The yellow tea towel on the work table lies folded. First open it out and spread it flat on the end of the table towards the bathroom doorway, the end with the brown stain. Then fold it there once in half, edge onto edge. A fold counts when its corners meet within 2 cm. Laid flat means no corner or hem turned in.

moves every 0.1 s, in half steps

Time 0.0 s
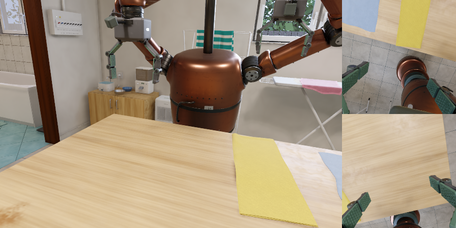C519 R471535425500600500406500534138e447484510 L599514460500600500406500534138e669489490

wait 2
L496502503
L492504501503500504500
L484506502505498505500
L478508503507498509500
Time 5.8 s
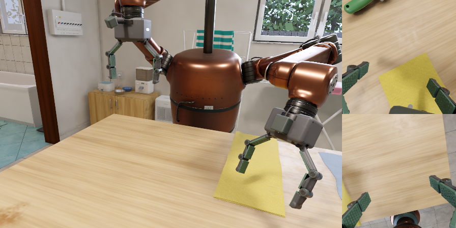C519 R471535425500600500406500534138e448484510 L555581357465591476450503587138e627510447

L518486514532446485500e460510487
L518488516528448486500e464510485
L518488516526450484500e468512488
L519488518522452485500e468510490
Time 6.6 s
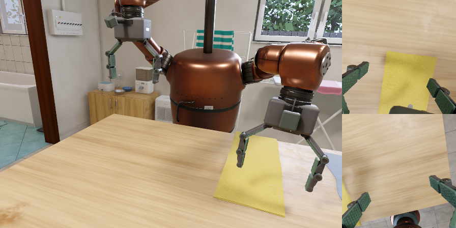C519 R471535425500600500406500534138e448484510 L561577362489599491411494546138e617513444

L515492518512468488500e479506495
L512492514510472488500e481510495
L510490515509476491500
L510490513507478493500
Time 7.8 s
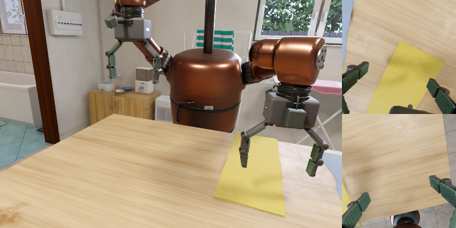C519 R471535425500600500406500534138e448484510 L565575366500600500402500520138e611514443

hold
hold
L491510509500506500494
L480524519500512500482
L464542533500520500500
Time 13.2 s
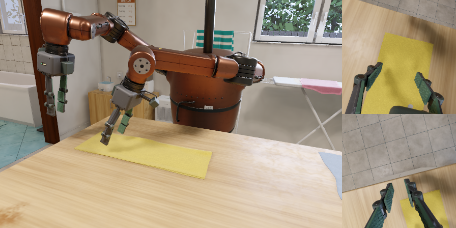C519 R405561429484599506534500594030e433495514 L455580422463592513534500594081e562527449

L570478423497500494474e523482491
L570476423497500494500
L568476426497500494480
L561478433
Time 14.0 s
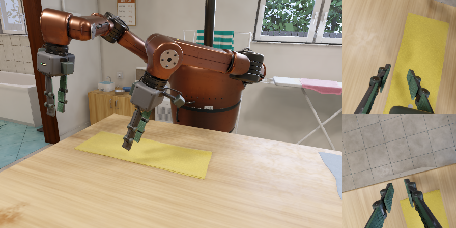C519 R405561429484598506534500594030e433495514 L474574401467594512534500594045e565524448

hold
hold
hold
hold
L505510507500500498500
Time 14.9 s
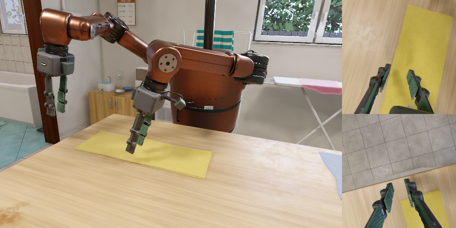C519 R405562429484599506534500594030e433495514 L476579404471595510533500594045e571526446

L515544520499500494500
L507538509499500496500
L503534504
L500524502
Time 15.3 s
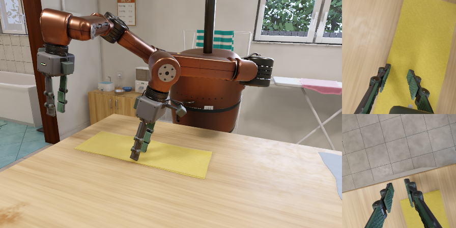C519 R405562429484599506534500594030e433495514 L478586406474596509533500594045e573528444

hold
hold
hold
hold
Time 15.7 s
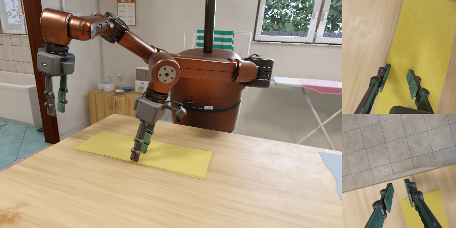C519 R405561430484598506534500594030e433495514 L478587407474596509533500594045e573528444

hold
L501506504502500500492
L503502508502500500490
L503502510500500500490
L504502512500500500492
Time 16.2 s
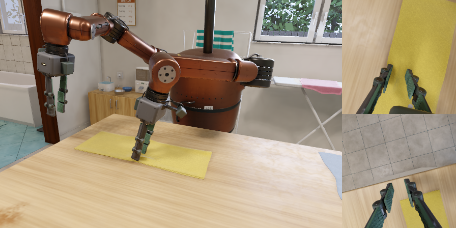C519 R405562429484599506534500594030e433495514 L478587407474596509533500594034e574528444

L505502509
L507502505
L504502501
L500500502
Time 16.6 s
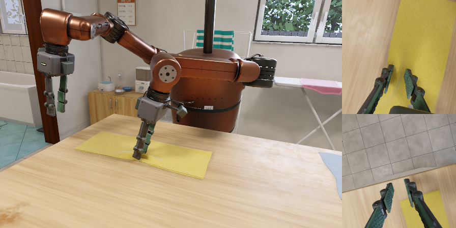C519 R405561429484599506534500594030e433495514 L479587408474596509533501594031e576528444

L498494502
L498488502502500500490
L502486500500500500490
L504488499500500500490
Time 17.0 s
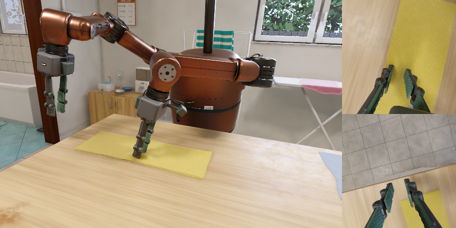C519 R405562429484599506534500594030e433495514 L478586408474596509533500594029e575527444

L502494500500500500482
L500498500500500500479
hold
L502500500
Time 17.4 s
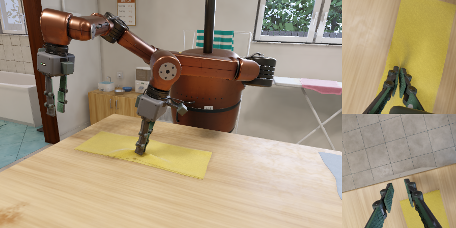C519 R405562429484599506534500594030e433495514 L479585408474596509533500594002e575527444

L502498502
L500500502
L500500502
L502500500
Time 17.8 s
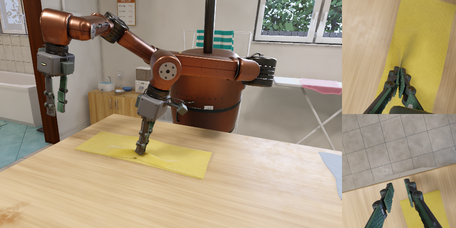C519 R405561429484599506534500594030e433495514 L479585408474596509533500594002e575527444

hold
hold
hold
hold
L501494508
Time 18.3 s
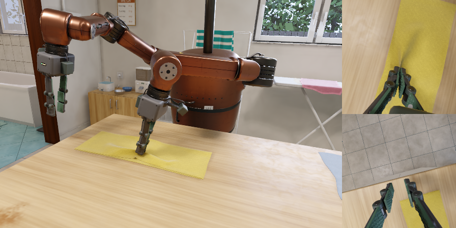C519 R405561429484599506534500594030e433495514 L479585408474596509533500594002e576527444

L500488514
L503480520
L505472522e514478500
L507466523
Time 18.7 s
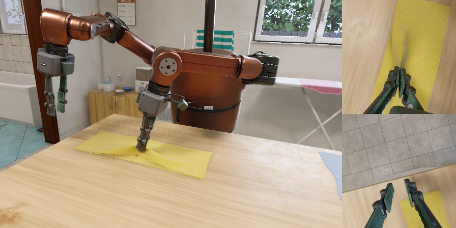C519 R405561429484599506534500594030e433495514 L479582411474596509533500594002e577526443

L509462521
L507460519
L506462515
L504474512
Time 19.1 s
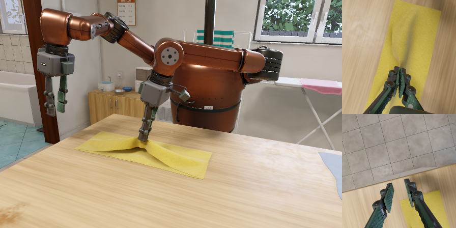C519 R405561429484599506534500594030e433495514 L480576414474596509533501594002e580522444

L503486506502500500500
hold
hold
hold
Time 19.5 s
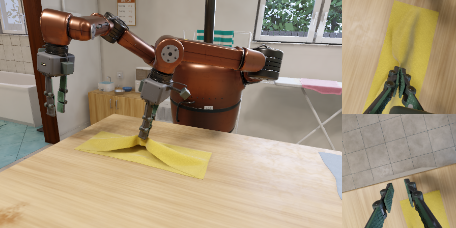C519 R405562429484599506534500594030e433495514 L480575414474596510533500594002e580521444

hold
L501500506497500494500
L502498512494500487500
L501496522490500473500
L504494530487500465500
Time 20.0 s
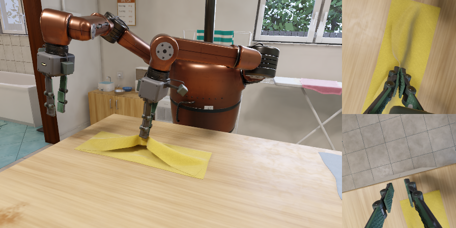C519 R405561429484598506534500594030e433495514 L481574416482598507533500594002e577519445

L506490544487500463500
L514486557487500467500e463460525
L525478577493500479500e500458512
L534476598496500488500e535458501
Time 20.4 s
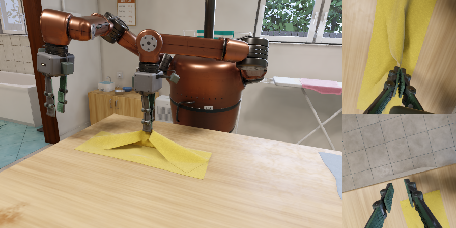C519 R405562429484599506534500594030e433495514 L483572426499600500533501594002e570513449

L540490612e555472490
L542510615e557482488
L540532610e547496487
L536546600e541502488
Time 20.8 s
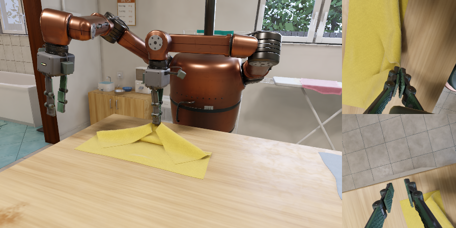C519 R405561429484599506534500594030e433495514 L489574444500600499533501594002e579509447

L530550581
L523546561502500500511
L514530538
L508514525502500500523
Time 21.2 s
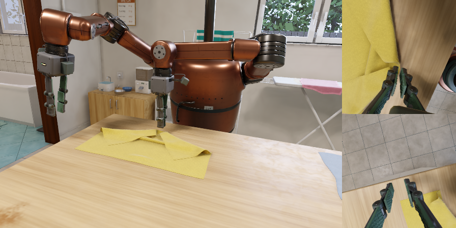C519 R405562429484599506534500594030e433495514 L493581454500600499533501594011e582511446

L504498518
L506488513502500500512
L503470508
L504452501500500500503
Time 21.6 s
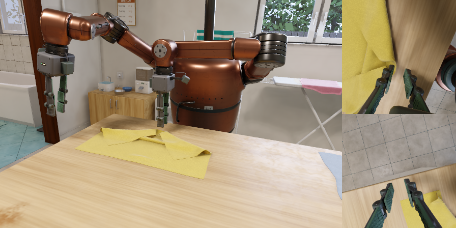C519 R405561429484599506534500594030e433495514 L494578456500600500533500594028e583510446

L506426485
L513414466
L526432430e527474504
L539466402
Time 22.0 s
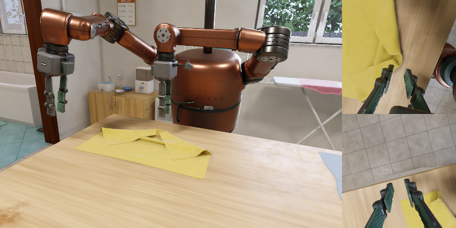C519 R405561430484599506534500594030e433495514 L496566449500600500533500594030e585505447

L548498380
L551510372
L552514369
R504498499 L550512370
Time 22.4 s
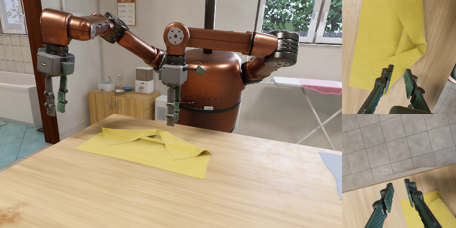C519 R405561429484598506534500594030e433495514 L504568428500600501533500594030e592508445

R513506492499500496500 L551514372e523522491
R530514482499500494500 L550512370e511520492
R550526469496500488500 L551514372e503520494
R569534458494500485500 L551512372e493524493
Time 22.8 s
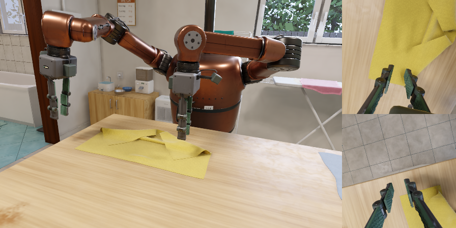C519 R410564426488599504534500594030e434496512 L513570407500600501533499594030e594512443

R580542452493500481500 L549512374e485522496
R582542450493500481500 L547514378e473522496
R571538456494498485500 L540510393e467518499
R554526466494498489500 L533508419e467514499
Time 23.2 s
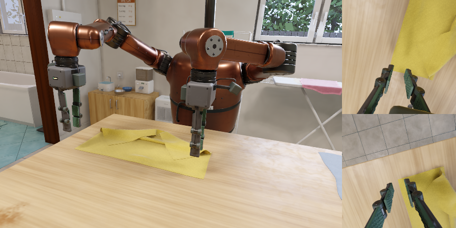C519 R423571418497600501533500594030e437500507 L520572387500600501533499594030e590516443

R534516481497500492500 L519504451
hold
hold
hold
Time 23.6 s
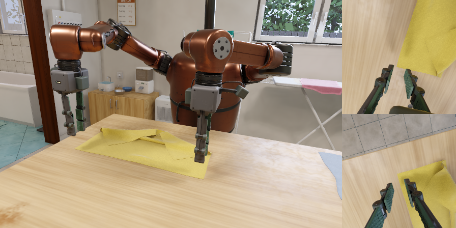C519 R426572416500600500534500594030e438502505 L522573382500600500533500594030e587517443

hold
hold
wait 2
L500496500
hold
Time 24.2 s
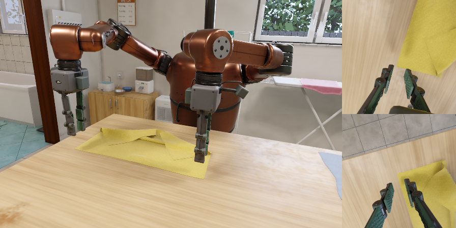C519 R426572416500600500534500594030e438502505 L522572382500600500533500594030e588517443

hold
hold
R503512506 L501512508
R506528511500498500500 L502528514
R508548517 L503550524
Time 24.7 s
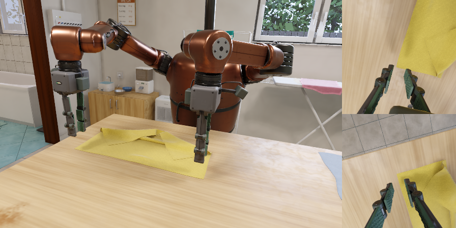C519 R426574417500600500534500594030e437502506 L522574383500600500533500594030e589518442

R511560521e478502515 L506560525
R509558519e482502515 L503560524
R508550515 L504550518
R505540507 L502540512
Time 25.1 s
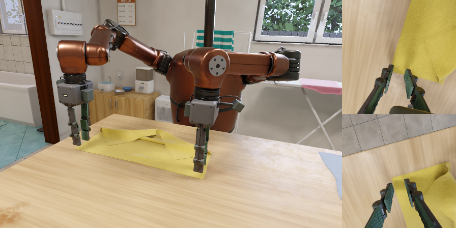C519 R428583420500600500533500594030e434502508 L522583387500600500533500594030e594522441

R501534504 L503534506
R499522504 L502522502
R496510503500500500491 L504510499500498500491
R501504506 L505504505
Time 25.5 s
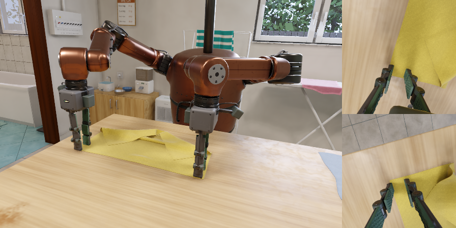C519 R428587420500600500533500594030e433504508 L523587388500600500533500595029e595524440

R503504508500500500490 L503504508500500500490
R506502511500500500490 L502502512502500500490
R506502513500500500490 L502502514502500500490
R506502513500500500491 L504502514500500500492
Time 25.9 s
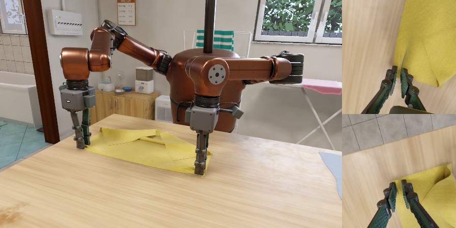C519 R428588422500600500533500594013e432503509 L523588389500600500532500595009e597524440

R506500511500500500494 L504500514500500500495
R502498512 L508500511
R499500510 L507498507
R499498506 L505498503
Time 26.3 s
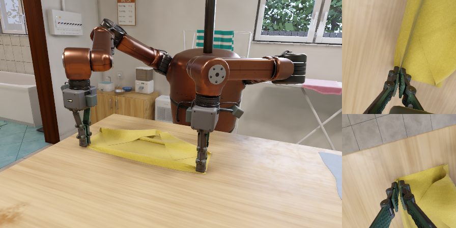C519 R429588424500600500533500594005e431502511 L524588391500600500532500595002e599524440

R502498502 L498498502
R502498502 L498498502
R498498502 L500498502
L504496499
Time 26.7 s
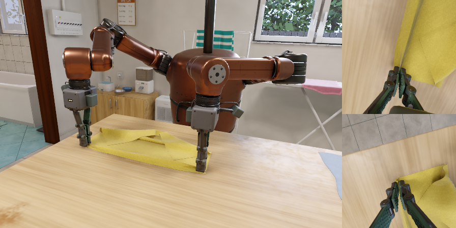C519 R429588424500600500533500594005e431502511 L524588391500600500532500595002e599524440

hold
L502498500
hold
hold
hold
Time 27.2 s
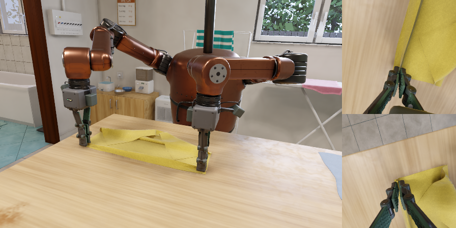C519 R428587424500600500533500594005e430502512 L524587391500600500532500595002e599524440

R504482512496500501500 L504482512496500503500e521482503
R510462525494500503500 L510462525493500505500
R516430544489500506500e480434572 L516430544489500510500
R523404559485500508500e478420590 L523406559486502512500
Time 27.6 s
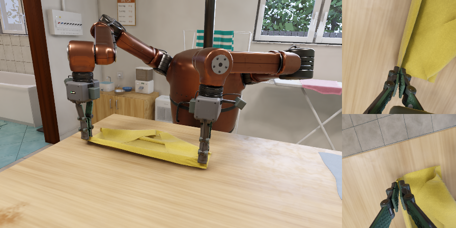C519 R430581428498600496533504594005e428497517 L526581395497600496532505595002e605520441

R526392569481500509500e475416609 L526392567484502514500
R524388573481500509500e476426615 L524386571484502514500
R525388577481500509500 L525386575484500514500
R527388577483500508500 L525386577484500514500
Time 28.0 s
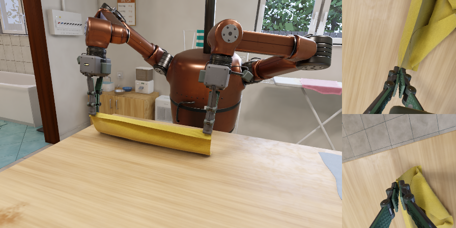C519 R434562440493598484532517593005e424484535 L530562407488598486532517593002e620511445

R530392583483500508500 L530390581482500515500
R532394586483500508495 L530392585482500515500e577450544
R531400591481500509500e467494612 L531398591482500515500e575452548
R533404594481500509500e460514605 L531402595482500515500e572454550
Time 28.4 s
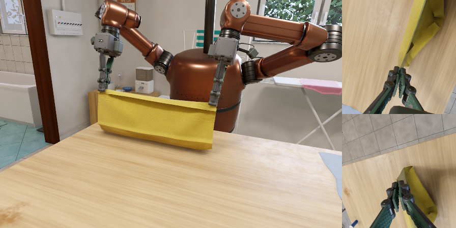C519 R439545454488596473531529590003e420479555 L535545421480595475530531590002e633503452

R534410598481502509500e457532599 L534408598482502517500
R535416602481502509500e460540590 L534414600482502517500
R537420606481502511500e463544584 L537420606482502517500
R538424610481500511500e468544577 L536422610482500515500
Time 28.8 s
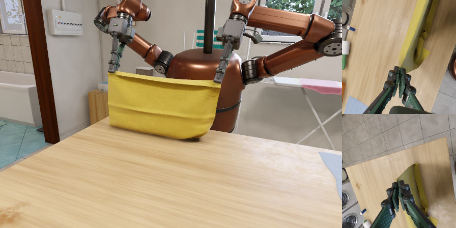C519 R445531471482591462530542586003e413485571 L541531438470589464527544586002e645497461

R538426612481500511500e476540570 L536426612482500515500
R536428612483500508500e481536563 L536428612484500514500
R538430614483502508500e486530557 L538428612484502514500
R538432612483502508500e491526550 L538430612484502514500
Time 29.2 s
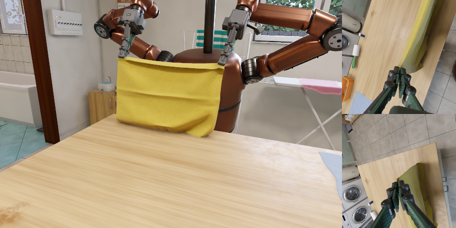C519 R452519490477585452527553580003e409492583 L547519456463581455522555581002e655492470

R535444602485502508500e494520545 L534444598486502512500
R528460583487500506500e498518531 L525464577489500508500
R511496535496500503500 L508498527498500498500
R494528485504500497500 L489528481505498491500
